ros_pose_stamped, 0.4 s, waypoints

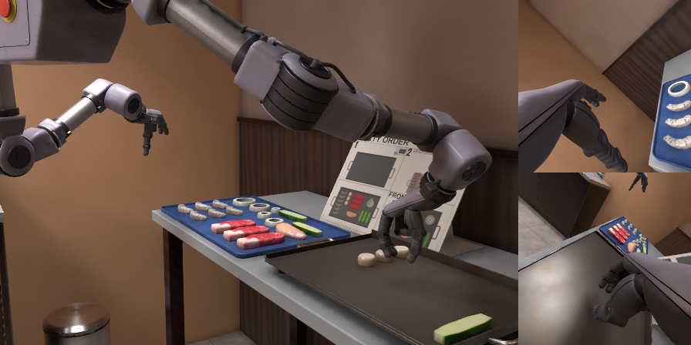R 348 -584 941, 0 0 -100, 29 96 0, 31, tips 15 24 124, 23 70 125, 5 70 125, -11 40 66, -27 38 59. L 514 237 1088, 39 28 -88, -86 -23 -45, 96, tips 15 12 123, 26 -105 124, 5 -106 125, -16 -106 122, -40 -102 103. Base. Camera -577 -881 1261, 82 55 -17, 56 -83 0
right_pose: {position: {x: 0.3479, y: -0.5844, z: 0.9406}, orientation: {x: -0.149, y: -0.989, z: 0.002, w: 0.001}}
right_gripper: {position: 0.0308}
right_thumb: {thumb_x: 0.0147, thumb_y: 0.0239, thumb_z: 0.1241}
right_index: {index_x: 0.0225, index_y: 0.0699, index_z: 0.1255}
right_middle: {middle_x: 0.0050, middle_y: 0.0695, middle_z: 0.1249}
right_ring: {ring_x: -0.0113, ring_y: 0.0400, ring_z: 0.0659}
right_little: {little_x: -0.0271, little_y: 0.0378, little_z: 0.0592}
left_pose: {position: {x: 0.5136, y: 0.2368, z: 1.0880}, orientation: {x: -0.780, y: 0.575, z: -0.076, w: 0.235}}
left_gripper: {position: 0.0960}
left_thumb: {thumb_x: 0.0150, thumb_y: 0.0120, thumb_z: 0.1231}
left_index: {index_x: 0.0259, index_y: -0.1054, index_z: 0.1244}
left_middle: {middle_x: 0.0050, middle_y: -0.1062, middle_z: 0.1253}
left_ring: {ring_x: -0.0161, ring_y: -0.1063, ring_z: 0.1217}
left_little: {little_x: -0.0397, little_y: -0.1020, little_z: 0.1032}
base: {forward: 0.0000, left: 0.0000, turn_left: 0.000}

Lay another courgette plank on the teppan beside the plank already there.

right_pose: {position: {x: 0.3577, y: -0.5728, z: 0.9419}, orientation: {x: -0.177, y: -0.984, z: 0.002, w: 0.001}}
right_gripper: {position: 0.0334}
right_thumb: {thumb_x: 0.0147, thumb_y: 0.0219, thumb_z: 0.1241}
right_index: {index_x: 0.0225, index_y: 0.0714, index_z: 0.1255}
right_middle: {middle_x: 0.0050, middle_y: 0.0715, middle_z: 0.1249}
right_ring: {ring_x: -0.0115, ring_y: 0.0400, ring_z: 0.0660}
right_little: {little_x: -0.0273, little_y: 0.0375, little_z: 0.0590}
left_pose: {position: {x: 0.5135, y: 0.2364, z: 1.0879}, orientation: {x: -0.780, y: 0.575, z: -0.076, w: 0.235}}
